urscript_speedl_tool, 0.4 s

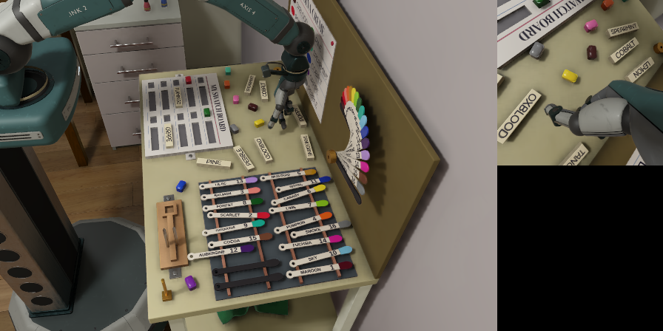R 116 785 850, 14 80 -58, -20 60 77, 0, tips 63 43 114, 21 62 125, 5 40 64. Base. Camera 1633, 1 75 67, 100 -2 0

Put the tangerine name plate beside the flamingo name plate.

speedl(in_tool([-0.016, -0.016, 0.009, 0.01, -0.16, 0.12]), a=5)
rq_move(255)
set_thumb([0.000, 0.000, 0.000])
set_index([0.000, 0.000, 0.000])
set_middle([0.000, 0.000, 0.000])
set_base([0.000, 0.000, 0.000])
